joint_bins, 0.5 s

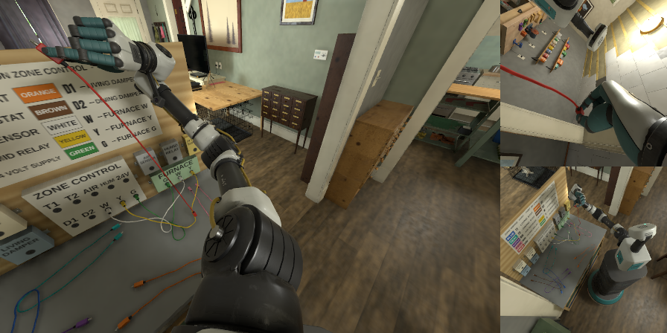R joints 47 66 75 -15 92 46, 356 -384 1521, 63 76 16, -77 60 21, 0, tips 15 36 124, 16 58 125, 7 45 63, -10 43 56, -22 42 51. Torso joints 440. Base. Head -83 39. Camera 1 -92 1554, 9 -77 -63, -99 -12 0

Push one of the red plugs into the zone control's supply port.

189 112 118 86 101 178 1 128 128 128 128 128 128 128 128 128 128 128 128 128 128 128 128 128 128 128 128 128
